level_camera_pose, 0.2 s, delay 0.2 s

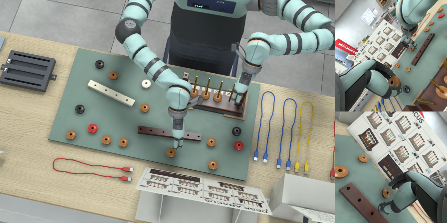R 89 1651 621, 0 100 1, -7 1 -100, 49, tips 12 8 104, 18 70 105, 3 71 105. L 287 1531 738, 0 100 -1, 36 1 93, 25, tips 14 -19 104, 18 -57 105, 3 -58 104. Base. Camera 2583, 3 92 40, 100 -3 0
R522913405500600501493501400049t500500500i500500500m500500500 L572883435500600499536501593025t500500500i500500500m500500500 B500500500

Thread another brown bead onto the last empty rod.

R517921396500600500495500400050 L571882448500600501535500594010t502484496i499510497m500506498
